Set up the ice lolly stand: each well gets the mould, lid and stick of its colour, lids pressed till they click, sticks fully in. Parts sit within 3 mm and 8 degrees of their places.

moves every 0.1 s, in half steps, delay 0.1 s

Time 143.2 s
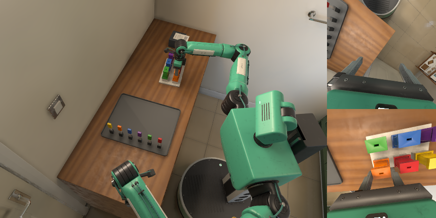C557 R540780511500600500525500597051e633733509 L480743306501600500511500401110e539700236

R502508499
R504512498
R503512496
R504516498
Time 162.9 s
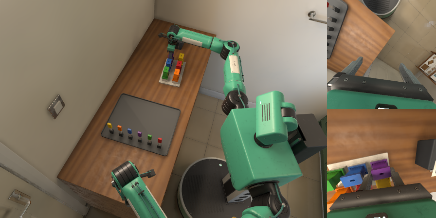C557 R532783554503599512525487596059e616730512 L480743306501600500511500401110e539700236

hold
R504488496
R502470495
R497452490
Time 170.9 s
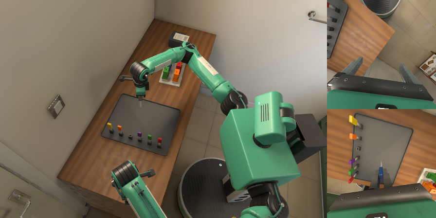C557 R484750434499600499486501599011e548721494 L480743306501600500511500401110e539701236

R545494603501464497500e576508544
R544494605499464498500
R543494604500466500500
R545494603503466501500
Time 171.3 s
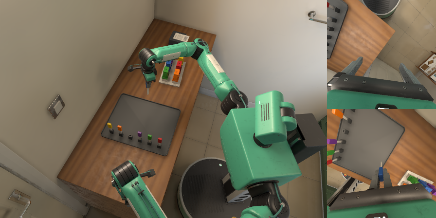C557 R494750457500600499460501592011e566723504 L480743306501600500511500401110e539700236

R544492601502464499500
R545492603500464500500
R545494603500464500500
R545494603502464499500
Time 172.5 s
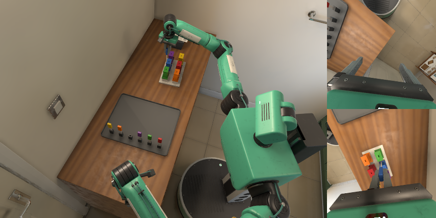C557 R522747524500600500407500537011e605730512 L480743307501600500511500401110e539700236

R528514560503478501500
R516526532503488501500
R506532512
R503524501
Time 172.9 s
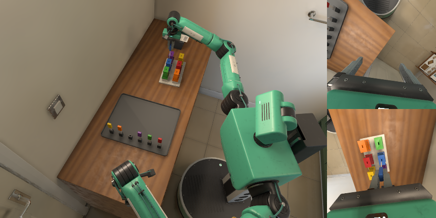C557 R527752535500600500403500525011e610731512 L480743307501600500511500401110e539700236

R502510499
hold
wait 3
R503498496
hold
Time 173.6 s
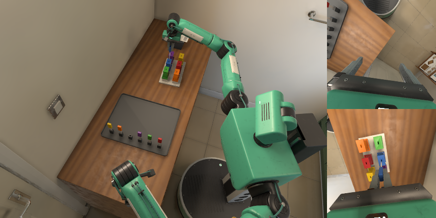C557 R527754535500600501403500525011e611731512 L480743307501600500511500401110e539700236

R501498497
R501496497
hold
hold
R502508499
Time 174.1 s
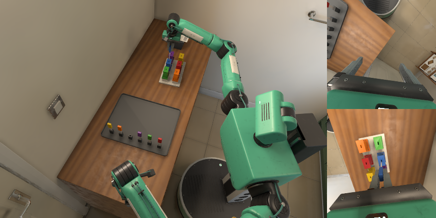C557 R527754535500600501403500525011e611731512 L480743307501600500511500401110e539700236

R502518499501498502500
R502518499
R503508496
R503500496
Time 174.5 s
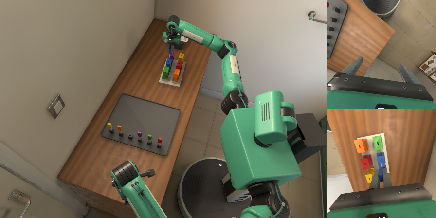C557 R527758535500600501403499524011e613731512 L480743307501600500511500401110e539700236

hold
R502498499
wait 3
R504500498
R504506498
R504514498e497508499
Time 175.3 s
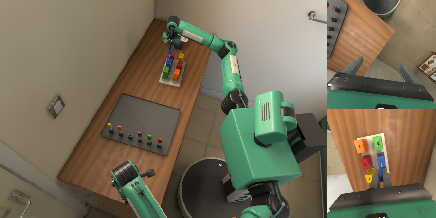C557 R527758535499600501403499524011e613731512 L480743306501600500511500401110e539700236

R504522498
R502538499
R504552498
R504556498
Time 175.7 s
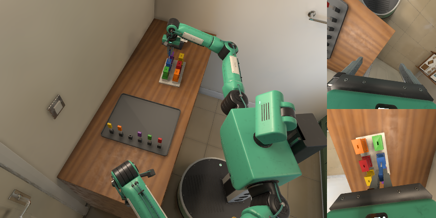C557 R527764535500600501403499524011e614732512 L480743307501600500511500401110e539700236

R504552498
R504540498
R504528498
R501514497
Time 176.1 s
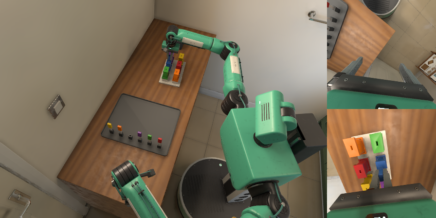C557 R527775535500600501403499524011e617732512 L480743307501600500511500401110e539700236

R502504499
R502504499
hold
R502504499502500499513
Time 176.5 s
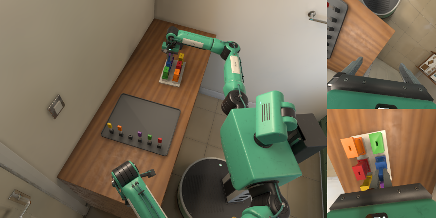C557 R527777535499600501403499524011e617731512 L480743306501600500511500401110e539700236

hold
hold
hold
R504490498
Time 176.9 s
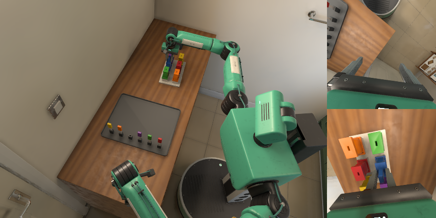C557 R527778535500600502403499524024e617731512 L479743307501600500511500401110e539700236

R502472499
R501448497e485506501
R497424490
R492412479500504500500
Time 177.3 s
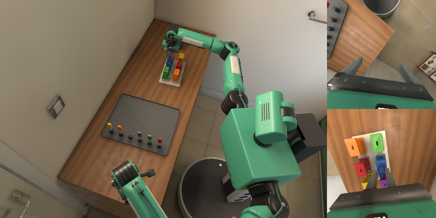C557 R527770535500600502403499524024e616732512 L480743307501600500511500401110e539700236

R479432454500514500500
R466462428500526500500
R458486412500534500500
R450498402500536500500
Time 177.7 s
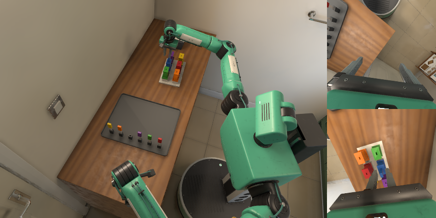C557 R521758524500600502407499537024e610731512 L480743306501600500511500401110e539700236

R449504398500534500500
R450504397498534501500
R450504397498536501500
R451504399498536501500
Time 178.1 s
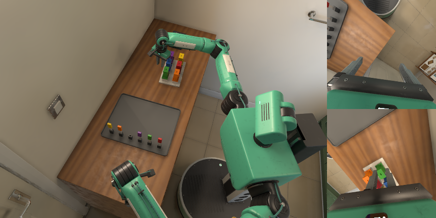C557 R509760503500600502420499560024e600729512 L479743306501600500511500401110e539700236

R450504397498534501500
R450504397500534500503
R449502398500534500500e418490479
R450502400498536501500e421488477
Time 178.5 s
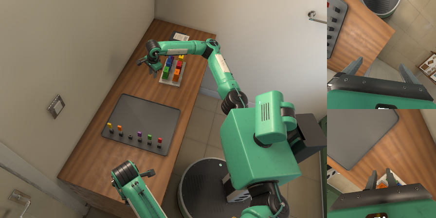C557 R498761481501600502438499578027e585728510 L480743307501600500511500401110e539700236

R451502399498536501500e419488473
R451504399500534500500e417488468
R450504397501534502500
R449504398501536502500
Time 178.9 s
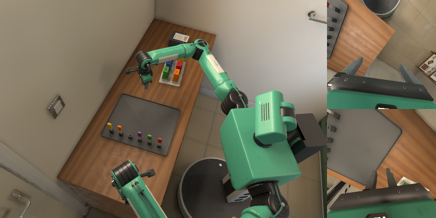C557 R486762460501600501460500592027e567725505 L480743306501600500511500401110e539700236

R449504398498536501500
R451504399498534501500
R451504399501534502500
R450502400501534502500e421490437
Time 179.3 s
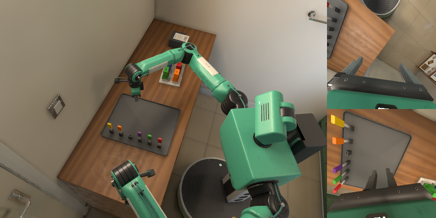C557 R475764438501600500485500599027e549723495 L479743307501600500511500401110e539700236

R449502398499534503500e422488430
R451502399499534503500
R452504401501534502500
R452504405501532502500
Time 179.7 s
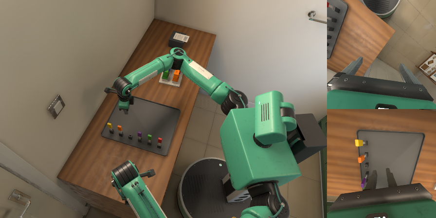C557 R463765417500600500511500599027e533721481 L480743306501600500511500401110e539700236

R462512421498528501500
R473522442498522501500
R486532469
R495536487
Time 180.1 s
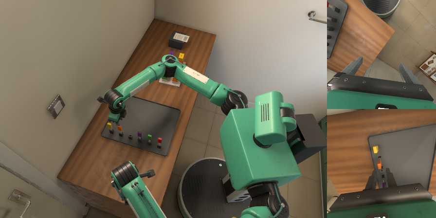C557 R455769402501600500529500596027e522722467 L480743306501600500511500401110e539700236

R501526497
R502512499
hold
hold
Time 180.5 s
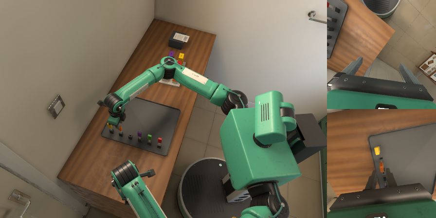C557 R454773401500600500529500596027e521725466 L480743306501600500511500401110e539700236

hold
R503498501
R504498503
hold
R504498500
hold
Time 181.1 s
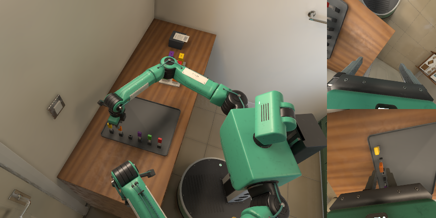C557 R454774402500600500529500596027e521725466 L480743306501600500511500401110e539700236

hold
hold
R502522499501502502500
R503546496
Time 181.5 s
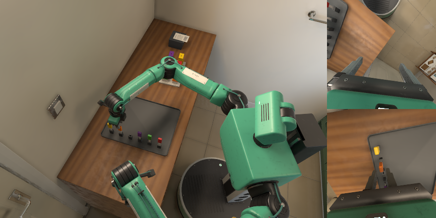C557 R454774402500600500529500596027e521725466 L480743306501600500511500401110e539700236

R504556498500502500500
R502546499
R503526501
hold
